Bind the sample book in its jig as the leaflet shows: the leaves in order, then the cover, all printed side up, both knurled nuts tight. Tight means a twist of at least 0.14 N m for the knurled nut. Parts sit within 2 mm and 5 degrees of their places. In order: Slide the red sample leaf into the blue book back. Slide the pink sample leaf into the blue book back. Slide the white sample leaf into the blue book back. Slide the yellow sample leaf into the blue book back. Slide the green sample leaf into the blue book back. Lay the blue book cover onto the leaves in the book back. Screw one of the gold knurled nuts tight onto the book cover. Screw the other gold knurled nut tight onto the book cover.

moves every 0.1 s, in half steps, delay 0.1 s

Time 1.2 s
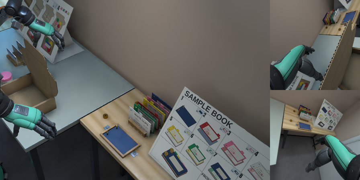C543 R424703410499600500599501510096t515488623i521606624m504606625r487607622l472604602e350700356 L412706528499600500401499489096t515512623i521394624m504394625r487393622l472396602e323709535

hold
Lm500502500
Li498500500m500519499r500511501l500502501
Li496500500m500544485r500542494l502524507
Li495500500m502555462r502563467l506554496
Lm502541456r503551448l507561468
Li498500500m502518469l504538454
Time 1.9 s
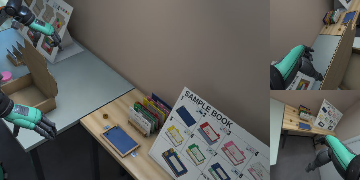C543 R424703410499600500599501510096t515488623i521606624m504606625r487607622l472604602e350700356 L412706528499600500401499489073t515512623i516395624m505452591r489457591l477450598e323709535

Ll502511463
Lm500501494l501500486
Li500501500m500500495r500499495l501500495
R498500504506502502500t500506501i500494501m500494500r500494500l500496502 L500494500t500494501i500506501
R494500508514506504500t500511501i500489501m500488500r500488500l500491504 L502486500t500489501i500511501
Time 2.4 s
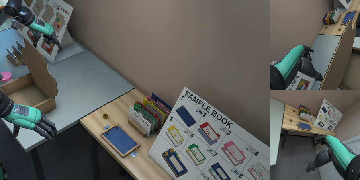C543 R424703410499600500599501510096t515488623i521605624m504606625r487606622l472604602e350700356 L412706528499600500401499489071t515512623i516396624m506456575r490460568l479461561e323709535

R490500514522510505500t500511501i500488501m500488500r500488500 L502478500t500488501i500515501r500500499
R487500520528514507500t500512500i500488500m500488500r500488500 L504470500t500487500i500514500
R487500524532516507500t500512500i500489500m500488500r500488500l501494503 L504464502t500487500i500513500
R487500524534516507500t500512500i500489500m500488500r500488500l501490503 L506458502t500487500i500513500
R487502524534516509500t500513500i500489500m500488500r500488500l501485502 L506454502t500487500i500513500
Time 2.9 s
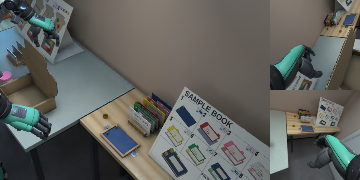C543 R421703416495596526600505499061t515509624i521584626m504585625r488585622l473591608e346705359 L413698528499600500401499489038t515490624i516419625m506456574r490460566l479461560e328705536

R485502522534516509500t500511500i500489500m500488500r500488500l500486501 L508452502t500489500i500512500
R485502524534516509500t500510500i500488500m500488500r500488500l500488500 L508452502t500490500i500511500
R485502524534518507500t500509500i500487500m500488500r500488500l500488500 L506452502t500491500i500511500
R485504524534518507500t500509500i500492500m500489500r500493500l500489500 L506452500t500491500i499504500
R485504524534516509500t500509500i500494500m500495500r500495500l500495500 L506450498i500502500
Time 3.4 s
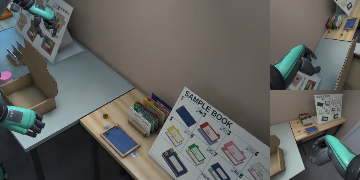C543 R417703424495584554598515487027t515524625i521566626m504566626r488567622l473569609e339713364 L415686528499600500401499489014t515475624i516436625m506456574r490460566l479461560e335698537

R485502522534516509500t500503499i500496499m500498499r500496500l500496500 L504454490500502500500t501489497i502512496m500500499r500500498l500499498
R485502524534516507500t502518495i500487497m500494498r500497500 L499458482t500499500i500503500m500500501r500500499l500500499
R483504527534516507500t500501500i500499500m500499500 L495466470500504500500t500496499i500504499m501500500e512476510
R483504527534516509500t501512497i500495498m500497499 L491476462500504500500t501482494i502514494m500500498r500500498l500500499e503478518
R483504527534516509500t499494502i500506501m500502501 L487488458500506500500t499500501i499497501m499500500r500500501l500500501e497484520
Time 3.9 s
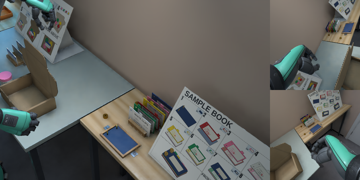C543 R413703431499563578594527479010t516535623i521559624m504562625r488563622l473566609e329720372 L415676523499600500400499491000t516464622i517445623m507456574r490460565l479461559e340692538

R485504526534516507500 L485498454500506500500t500497500i500502500m499500500r499500500l500499500e492492516
R485506526534516507500e453520521 L485504454500506500500t499508503i498490504m500500501r500500502l500500501e492494516
R485504526534516509500e454514505 L485504454500506500500t500505501e492492516
R483506527534516509500e454510495 L485506454498506500500i499494501e492490516
R483504527534516507500e452508495 L485504452498506500500e494488516
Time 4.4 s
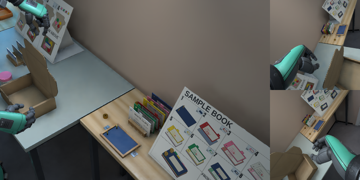C543 R410704439508537592588541476017t515531624i521563625m504563625r488563622l473565609e317724376 L411677511499600500400499497006t515468624i515439626m506456574r490460566l479461559e338689542

R483506529534516507500e452508497 L485506454500506500500e496488514
R483504529534516507500e454506499 L485506454500506500500e496486514
R483504529534516509500e454504501 L485506454498506500500e498484512
R483504529534516509500e454502503 L485504454498506500500e500484512
R483504531534516507500e454502507 L485506456500506500500e500482510
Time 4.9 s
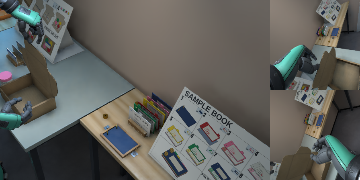C543 R406704446520510598582554478017t515531624i521563625m504563625r488563622l473565609e305726376 L407678499500600500400500502006t515468624i515438625m506456574r490460566l479461560e338685545

R483504531534516507500e454502509 L485504458500506500500e502480510
R483504531534516507500e454502513 L487504460498506500500e504484508
R483504529534516509500e456500517 L489502466e504488504
R485504526530514507500e462500515 L491504474500504500500e504492500
R489502520524512505500e474498509 L493502480
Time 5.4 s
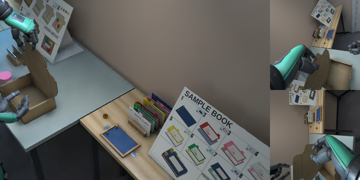C543 R403704453532485593575564484017t515531624i521563625m504563625r488563622l473565609e296726378 L404679491500600500400500506006t515468624i515438625m506456574r490460566l479461560e339682547

R492502514516508504500e484500504 L496502488
R496500506
hold
hold
hold
B502497502
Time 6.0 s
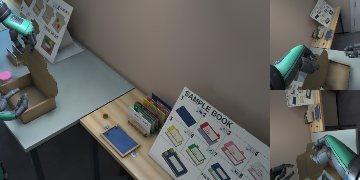C543 R401704455537477590573567487017t515531624i521563625m504563625r488563622l473565609e293726380 L404679489500600500400500507006t515468624i515438625m506456574r490460566l479461560e340682546

B505491506
B509485510
B513479513
B517473517
B521467521
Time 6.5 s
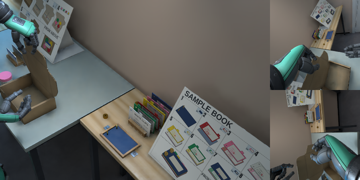C543 R407704452534477591574566489017t515531624i521563625m504563625r488563622l473565609e301726372 L408679486500600500400500503006t515469624i515438625m506456574r490460566l479461560e342682540

B524463525
B527458528
B530453531
B533449533
B536445535
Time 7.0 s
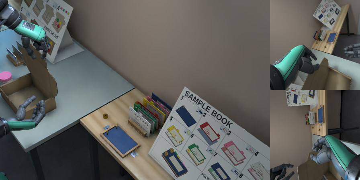C543 R422704444524477594575566497017t515531624i521563625m504563625r488563622l473565609e325726355 L419679478500600500400500493006t515469624i515438625m506456574r490460566l479461560e348682526

B538442538
B540440540
B541438541
B542436541
B542435542
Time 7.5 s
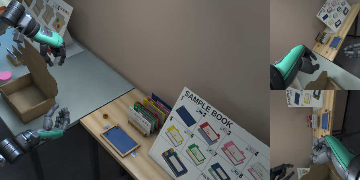C543 R442704437512477597574566506017t515531624i521563625m504563625r488563622l473565609e353726338 L436679470500600500402500480006t515469624i515438625m506456574r490460566l479461560e358682510

B543435543
B543435543
B542436542
B541438541
B540440540
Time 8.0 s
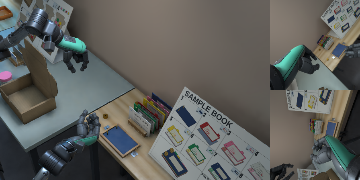C543 R470704431496477597572567519017t515531624i521563625m504563625r488563622l473565609e402726317 L458679462500600500407500464006t515469624i515438625m506456574r490460566l479461560e376682488

B538442538
B535445536
B533449533
B531453531
B528457528
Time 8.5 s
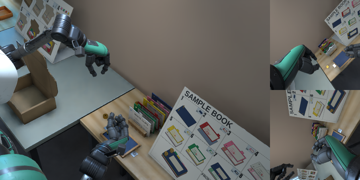C543 R491704429484477596569566527017t515531624i521563625m504563625r488563622l473565609e439726308 L476679459500600500412500453006t515469624i515438625m506456574r490460566l479461560e391682474

B524462525
B521467521
B517472518
B513478514
B509485510
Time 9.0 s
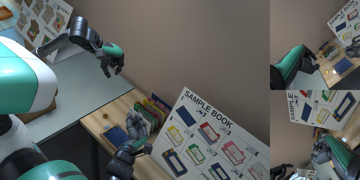C543 R504705430477477595567567532017t515531624i521563625m504563625r488563622l473565609e460726305 L486680458500600500415500447006t515469624i515438625m506456574r490460566l479461560e400682467

B506491506
hold
hold
hold
hold
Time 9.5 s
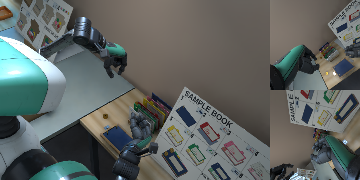C543 R505704430476477594567566533017t515531624i521563625m504563625r488563622l473565609e463726305 L487679458500600500416500446006t515469624i515438625m506456574r490460566l479461560e401682466

hold
hold
hold
R500508496 L500518496
R500520492e511496480 L502540494500502500500
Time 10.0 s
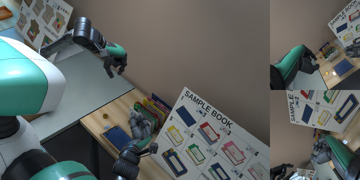C543 R505705430476477594567566533017t515531624i521563625m504563625r488563622l473565609e463726304 L487681458500600500416500446006t515469624i515438625m506456574r490460566l479461560e401682466

R502532488500502500500e519494467 L506564490
R502538488e515492468 L506578488500502500500
R502542486500502500500e503492472 L506586486500504500500
R502540486500502500500e499494478 L504582486
R502532488e499496482 L504566490
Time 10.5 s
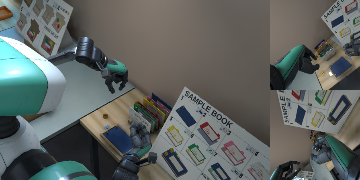C543 R506714426478477595568566532017t515531624i521563625m504563625r488563622l473565609e465724297 L488700455500600500415500448006t515469624i515438625m506456574r490460566l479461560e394690463

R502522492500502500500e500496488 L504546492
R502512496 L504524496
hold
hold
L500500500500502500500
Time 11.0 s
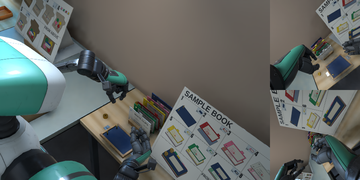C543 R506718425478477595568566531017t515531624i521563625m504563625r488563622l473565609e465723295 L489706454500600500415500448006t515469624i515438625m506456574r490460566l479461560e392692462

hold
hold
hold
L520508503500496496500
L542518507498490492500
L568532510496486488500
